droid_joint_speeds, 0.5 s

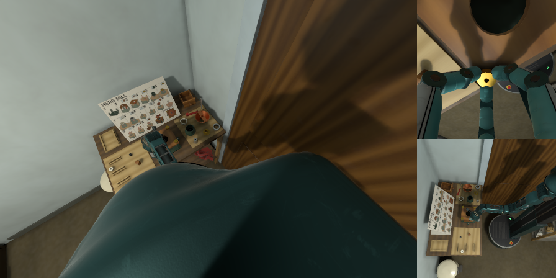R joints -3 13 84 16 -61 155, 518 50 907, -1 0 -100, -90 -43 1, 18, tips 0 -17 151, 15 9 151, -15 9 151. Torso joints 828. Base. Camera 84 -34 1702, 38 -25 -89, -55 -84 0

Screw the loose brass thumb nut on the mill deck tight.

[-0.02, 0.00, 0.00, -0.10, 0.04, 0.17, 0.97, 0.000, -0.027, 0.019, 0.034, 0.019, 0.027, -0.034, 0.020, 0.028, 0.000, 0.000, 0.000, 0.000]
